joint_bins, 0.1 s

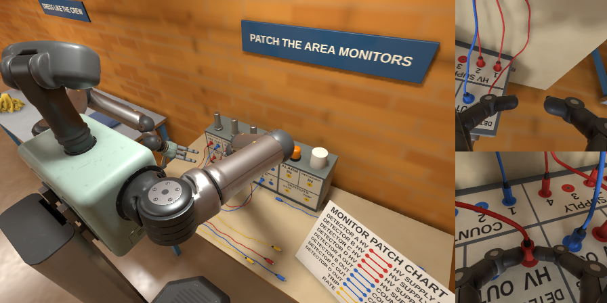R joints 84 15 -122 83 -27 -27 62, 656 8 174, 55 26 -80, -7 96 27, 8, tips 0 -17 130, 23 103 128, 0 9 132, -23 103 128. L joints 83 58 -119 126 -48 -56 70, 486 282 212, 56 12 -82, -27 96 -5, 27, tips 0 23 129, 23 -100 131, 0 -22 130, -23 -103 129. Torso joints 928. Base. Camera -71 -537 1071, 55 49 -68, 59 -80 -9

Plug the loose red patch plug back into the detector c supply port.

128 129 128 130 128 127 128 0 128 124 130 128 128 128 128 134 132 128 128 128 128 128 128 128 128 128 128 55 128 128 128 128 128 128 128 128 128 128 128 128 128 128 128 128
